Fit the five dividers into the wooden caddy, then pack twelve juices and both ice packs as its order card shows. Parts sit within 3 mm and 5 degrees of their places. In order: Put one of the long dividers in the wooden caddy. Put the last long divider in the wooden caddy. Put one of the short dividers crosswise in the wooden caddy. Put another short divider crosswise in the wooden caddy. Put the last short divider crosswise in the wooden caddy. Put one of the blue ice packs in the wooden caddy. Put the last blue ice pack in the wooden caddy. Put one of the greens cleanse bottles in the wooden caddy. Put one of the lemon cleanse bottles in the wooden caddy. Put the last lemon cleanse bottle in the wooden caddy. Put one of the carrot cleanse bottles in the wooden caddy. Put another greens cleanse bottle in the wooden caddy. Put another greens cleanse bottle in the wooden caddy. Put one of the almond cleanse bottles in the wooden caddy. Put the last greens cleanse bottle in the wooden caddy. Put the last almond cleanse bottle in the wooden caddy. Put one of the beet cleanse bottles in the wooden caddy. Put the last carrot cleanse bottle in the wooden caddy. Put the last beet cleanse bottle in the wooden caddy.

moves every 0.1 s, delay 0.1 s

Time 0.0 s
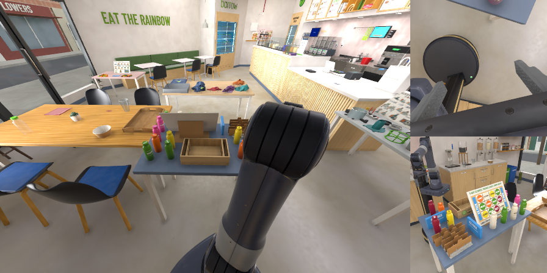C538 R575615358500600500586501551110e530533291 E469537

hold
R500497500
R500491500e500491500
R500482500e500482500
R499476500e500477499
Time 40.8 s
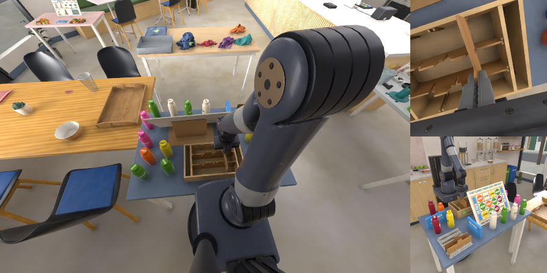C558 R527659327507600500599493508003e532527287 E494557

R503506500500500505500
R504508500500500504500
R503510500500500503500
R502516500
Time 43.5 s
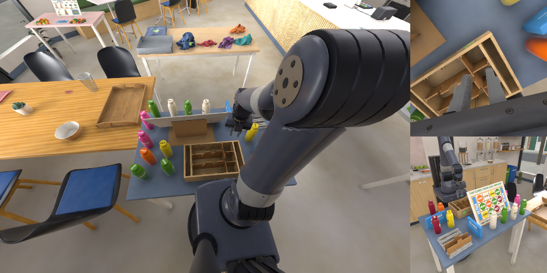C558 R539643346500600500597500477024e537526286 E494557

R528501547500522500500
R528502547500522499500
R527502547500522499500
R528501547501522500500
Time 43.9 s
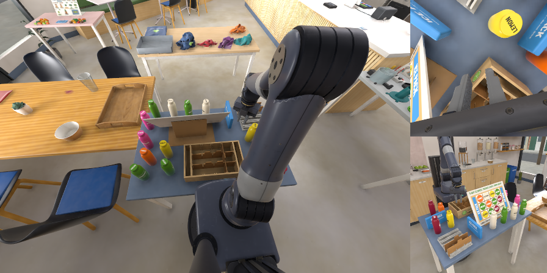C558 R552642370500600499582499442024e543534307 E494557

R528501547501522500500
R528501547501522500500
R527502547501522499500
R527502547501522499500
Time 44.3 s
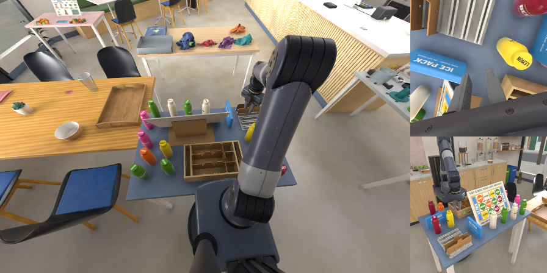C558 R564643390499600499558500418024e549544322 E494557

R527504546500522500500
R527509544500521500500
R526517543501520500500
R521527537501517500500
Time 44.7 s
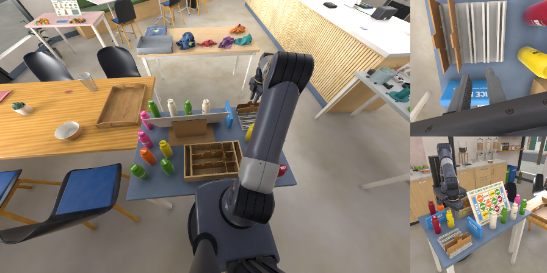C558 R574645408499600498532499405024e555556333 E494557

R516535529501514500500
R510532516501508499500
R505523506
R501511501
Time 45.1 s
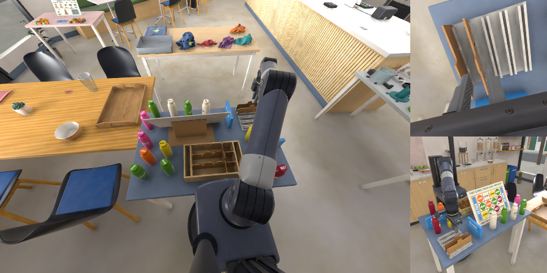C558 R581658421499600498512498401024e560574344 E494557

R500503499501500500500
hold
hold
hold
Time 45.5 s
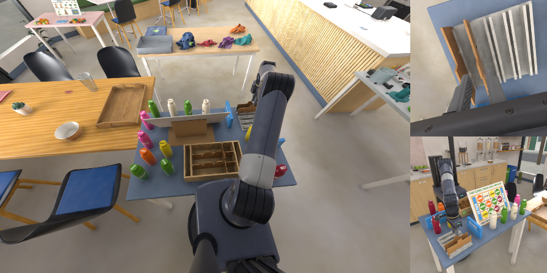C558 R582661421499600499512499401024e560575345 E494557

hold
R499499499
hold
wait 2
R498509498
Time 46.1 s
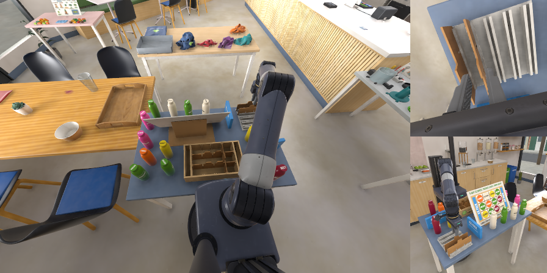C558 R581661421499600499512500401024e560575345 E494557

R498519497
R498524498
R499523498
R500517499
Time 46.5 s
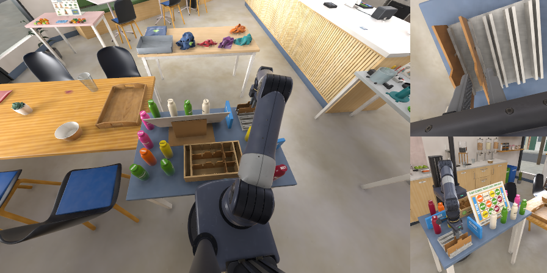C558 R581671421499600499512499401024e560579346 E494557

R500510499
R500504499
R500500499
hold
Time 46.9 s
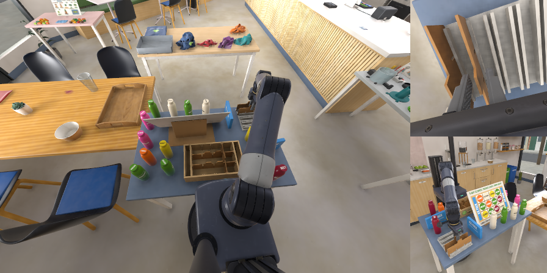C558 R581674421499600499512499401024e560580347 E494557

hold
R500499499500500500476
hold
hold
hold
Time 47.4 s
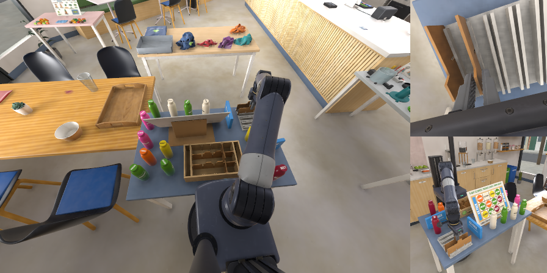C558 R581674421499600499512499401005e560580347 E494557

hold
hold
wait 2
R500488499
R500474499
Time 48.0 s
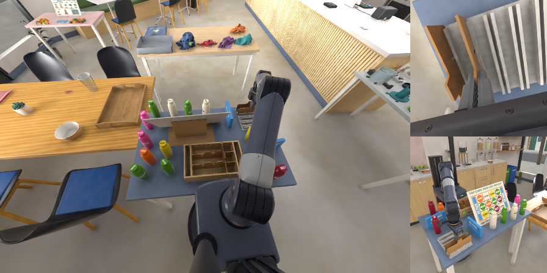C558 R581672421499600499512499401003e560580346 E494557

R500459499
R500449498
R500445492500498500500
R501448482499495500500
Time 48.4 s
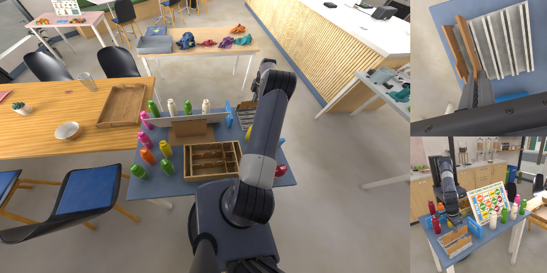C558 R581655420500600500512500401003e559573343 E494557

R501457469499491500500
R500467459498488500500
R498478453498486500500
R496486450498485500500
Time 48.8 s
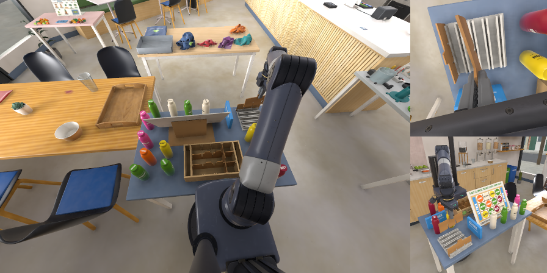C558 R581638406500600498527498404003e557556332 E494557

R494492450498485500500
R492495451498484500500
R490497453498484500500
R487498455498484500500
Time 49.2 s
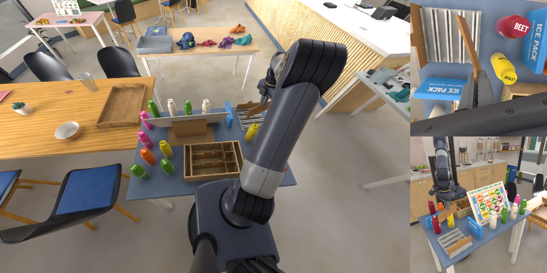C558 R578635385501600496548497413003e554542317 E494557

R485498457498484500500
R483498459498484499500
R480498461499484499500
R478498462499484500500
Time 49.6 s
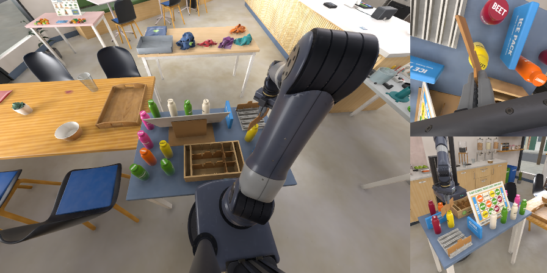C558 R571635367503600495568494427003e549533304 E494557

R477498464498485500500
R474498466498485499500
R471498468498484499500
R470498470499484500500
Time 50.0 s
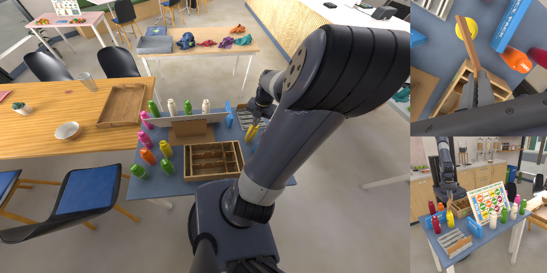C558 R561634352505600494583492445003e543527291 E494557

R468498471499484500500
R465498473499485499500
R462498475499485499500
R461499477499484500500
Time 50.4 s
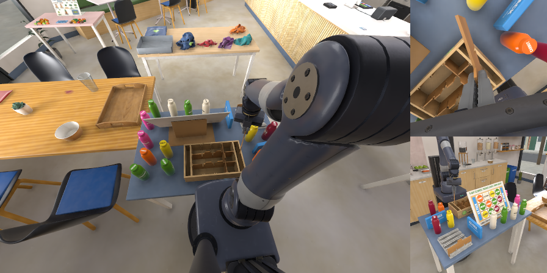C558 R544634339509599495595490469003e537524275 E494557

R459501479499484500500
R456504480499484500500
R455510483499485500500
R455517485499486500500
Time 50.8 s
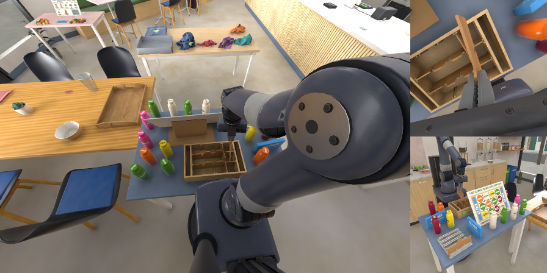C558 R528635331511599496599488490003e536524269 E494557

R460529488499488500500
R469537492499491500500
R481534496500495500500
R492525499500498501500
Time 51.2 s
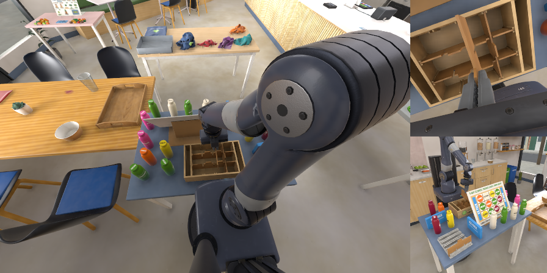C558 R513648326514599497599487507003e531525278 E494557

R499513500
R500504500
hold
hold
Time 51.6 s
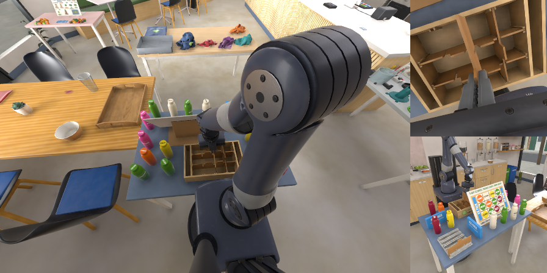C558 R512653326513599497599488507003e527526284 E494557

hold
R501500500
R501503500
R501507499
R501508500
R501505502500499500500
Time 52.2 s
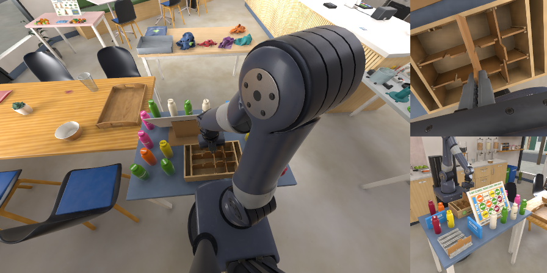C558 R512654326513599497599488507003e527527286 E494557

R501503502501499500500
R500504500503500500500
R498505498503500500500
R494504498
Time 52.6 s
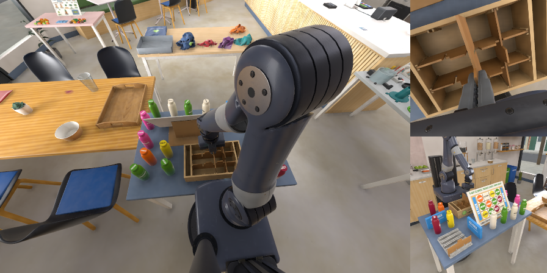C558 R512656326513599499599487508003e526527287 E494557

R494502499500500501500
R498502499
R501502500500500503500
R504503500499500506500
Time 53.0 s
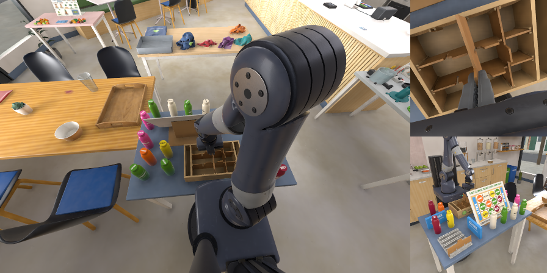C558 R510657326514599500599486508003e524527288 E494557

R505502500499500506500
R503501500
hold
hold
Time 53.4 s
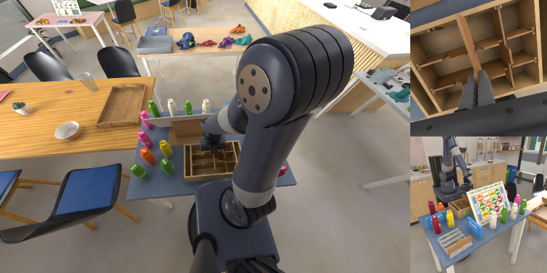C558 R512658326507600500599493508003e526527288 E494557

hold
hold
R502500500
hold
R501500500
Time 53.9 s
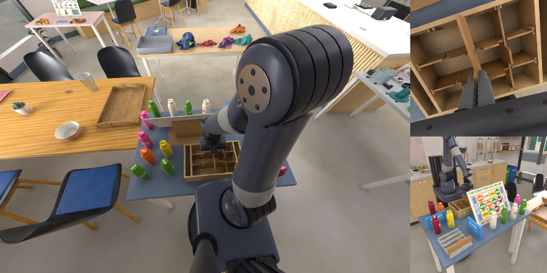C558 R512658326507600500599493508003e526527288 E494557

hold
hold
R502503500500500502500
R503506500500500505500
R504508500500500505500
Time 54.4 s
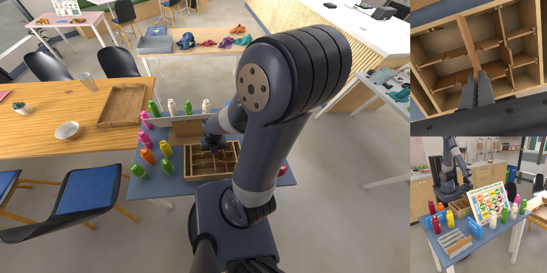C558 R512659326505600499600495508003e526527289 E494557

R504510500500500503500
R502517500500500502500
R501522499
R501522500
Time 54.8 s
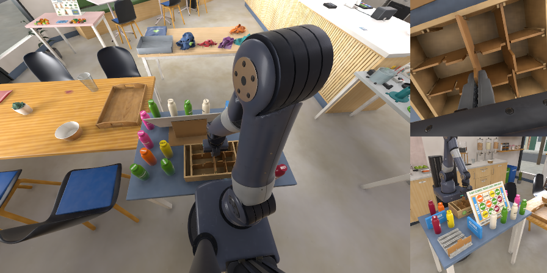C558 R513666326500600499600500508003e526529294 E494557

R501520500
R501514499
R501508499500500500521
R501503500
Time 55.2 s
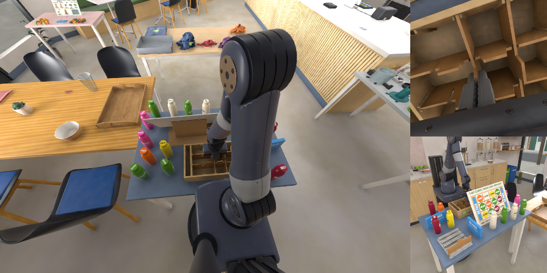C558 R513673326500600499600500508004e522533304 E494557

R501501500
hold
hold
hold
R501488500
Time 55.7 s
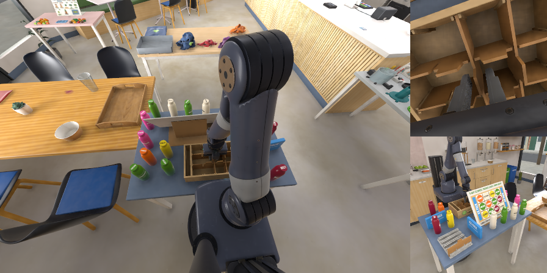C558 R513674326500600499600500508024e522534305 E494557

R501475500
R502461500500501500500
R504452503500502500500
R513450510500505500500
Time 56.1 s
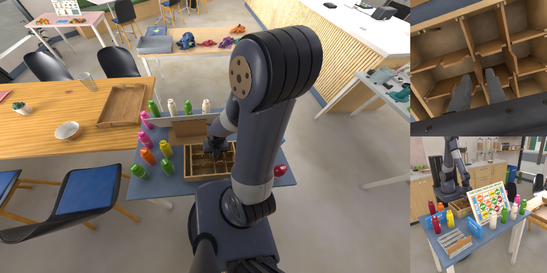C558 R513664326500600499600500507024e526529294 E494557

R523456517500509500500
R532468525500513500500
R538478530500516499500
R540488534499518499500
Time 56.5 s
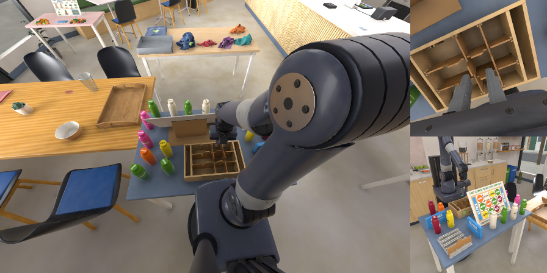C558 R522645333499600500600501495024e534525278 E494557

R540495536499518499500
R539499538500518499500
R537501539500518499500
R536502540500519500500
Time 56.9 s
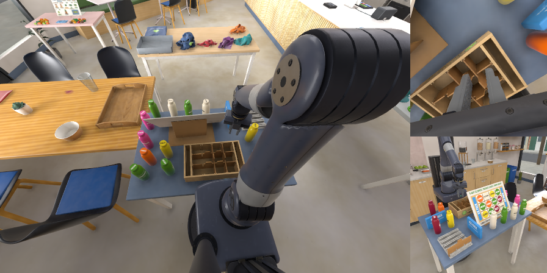C558 R538642348500600499595500469024e537526286 E494557

R535502541500519500500
R533502542501518499500
R531502542501518499500
R529502542501518500500
